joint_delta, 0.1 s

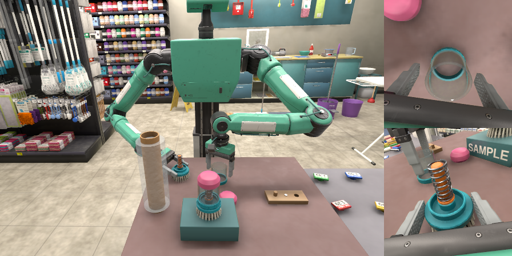R joints -8 45 -34 118 -88 23 -65, 410 -103 36, 42 86 -29, 89 -45 -1, 75. L joints 55 29 -82 116 -122 94 51, 430 63 54, 0 0 -100, -52 -85 0, 92. Torso joints 875. Camera 1229 32 573, -92 -9 -38, -9 100 -3

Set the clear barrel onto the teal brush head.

R501500499500497500501495 L500499500499500501500468
